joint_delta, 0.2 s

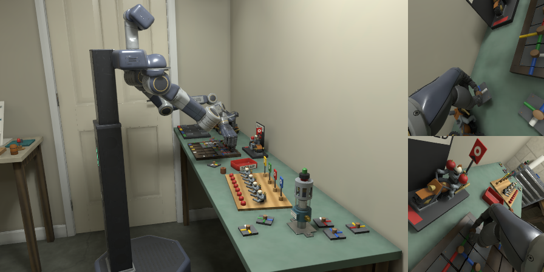R joints -4 54 -65 55 21 -113 134, 519 -73 34, 1 1 -100, 8 -100 -1, 3, tips 15 32 125, 16 56 126, 6 45 64, -10 42 58, -22 41 52. L joints 30 52 -47 51 53 -57 -53, 672 241 54, 18 16 -97, -67 74 0, 1, tips 15 -36 124, 15 -61 125, 7 -44 65, -10 -40 59, -21 -40 53. Torso joints 611. Base. Camera -291 -1614 566, 38 89 -25, 92 -39 -2

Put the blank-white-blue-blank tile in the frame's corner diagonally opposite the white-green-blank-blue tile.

R500500500500500498500503t500497500i500502500m500499500r500500500l500500500 L500500500500500500500499t500493498i501508498m500499499r500498499l500500499 B500500500
